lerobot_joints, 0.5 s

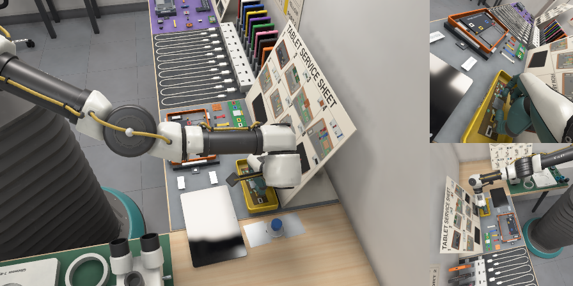R joints 34 51 33 78 -85 -98, 381 -599 773, 0 -1 -100, 61 79 -1, 18, tips 16 24 106, 17 69 108, 6 45 63, -10 43 56, -22 42 51. Torso joints 344. Base. Camera -60 -851 1541, 48 43 -77, 65 -76 -2
{"j1.pos": 34.3, "j2.pos": 51.4, "j3.pos": 33.5, "j4.pos": 78.5, "j5.pos": -85.0, "j6.pos": -98.0, "grip.pos": 19, "thumb_x.pos": 15.6, "thumb_y.pos": 24.3, "thumb_z.pos": 106.3, "index_x.pos": 17.5, "index_y.pos": 68.9, "index_z.pos": 108.0, "middle_x.pos": 6.2, "middle_y.pos": 45.4, "middle_z.pos": 62.9, "ring_x.pos": -9.9, "ring_y.pos": 43.4, "ring_z.pos": 55.6, "little_x.pos": -21.9, "little_y.pos": 42.2, "little_z.pos": 50.8, "t1.pos": 344.2, "forward.pos": 0.0, "left.pos": 0.0, "turn_left.pos": 0.0}

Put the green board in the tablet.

{"j1.pos": 42.1, "j2.pos": 49.5, "j3.pos": 22.3, "j4.pos": 72.1, "j5.pos": -84.9, "j6.pos": -103.8, "grip.pos": 17, "thumb_x.pos": 15.8, "thumb_y.pos": 24.6, "thumb_z.pos": 106.6, "index_x.pos": 17.1, "index_y.pos": 68.2, "index_z.pos": 107.6, "middle_x.pos": 6.2, "middle_y.pos": 44.3, "middle_z.pos": 73.2, "ring_x.pos": -9.8, "ring_y.pos": 40.4, "ring_z.pos": 64.5, "little_x.pos": -20.9, "little_y.pos": 39.7, "little_z.pos": 56.5, "t1.pos": 372.6, "forward.pos": 0.0, "left.pos": 0.0, "turn_left.pos": 0.0}
